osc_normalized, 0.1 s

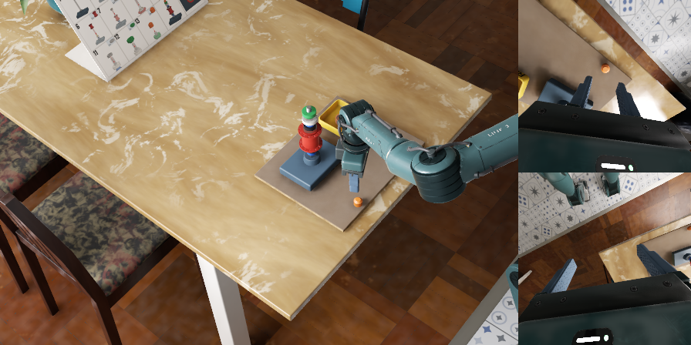R 286 40 364, 0 0 -100, 0 100 0, 110. L 409 472 105, 0 0 -100, -61 80 0, 44. Camera -449 1240 1573, 54 -32 -78, -60 -79 -9

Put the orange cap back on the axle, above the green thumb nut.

[0.000, 0.000, 0.000, 0.000, 0.000, 0.000, -1.00, -0.001, 0.000, -0.091, 0.000, 0.000, 0.000, 0.19]
